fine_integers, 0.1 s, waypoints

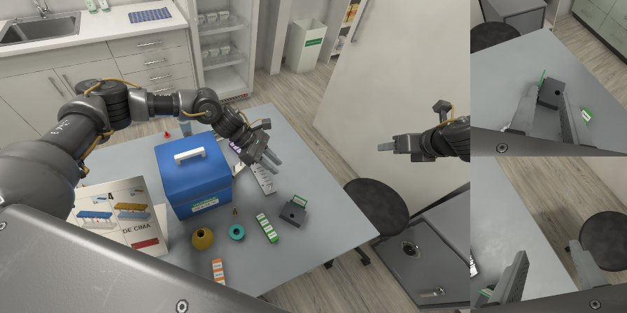R 647 -280 304, 54 20 -81, 35 -94 0, 50. L 527 28 227, -6 -79 -62, -100 7 0, 27. Base. Head 19 52. Camera 122 24 771, 58 20 -79, 32 -95 0
64696,-27952,30361,-28461,-5105,-9108,5043,52726,2789,22696,16063,-17309,7841,2682,0,0,0,3301,9084

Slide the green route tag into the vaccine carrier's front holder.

64719,-27905,30378,-28454,-5109,-9105,5043,53601,-3765,13831,13449,-18171,7123,2682,-4,0,2,3271,9084
